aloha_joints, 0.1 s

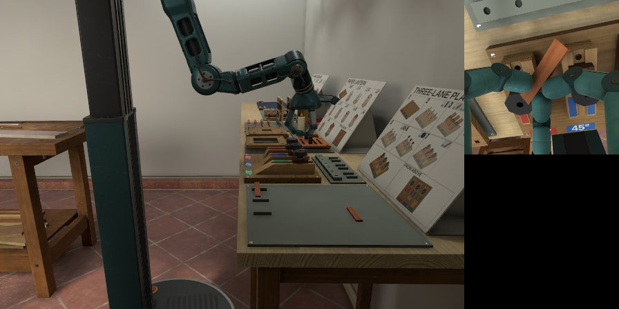R joints 14 12 95 31 -81 129, 490 -44 93, 1 0 -100, -78 -63 -1, 9, tips 0 -18 137, 8 5 133, -9 5 133. Torso joints 841. Base. Camera 116 -1043 321, 13 96 -26, 99 -14 -1
[0.244, 0.202, 1.658, 0.547, -1.408, 2.254, 0.06, 0.000, -0.018, 0.137, 0.008, 0.005, 0.133, -0.009, 0.005, 0.133, 0.841, 0.000, 0.000, 0.000]

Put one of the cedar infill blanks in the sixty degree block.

[0.246, 0.150, 1.773, 0.607, -1.556, 2.159, 0.00, 0.000, -0.012, 0.133, 0.006, 0.004, 0.132, -0.007, 0.004, 0.132, 0.841, 0.000, 0.000, 0.000]
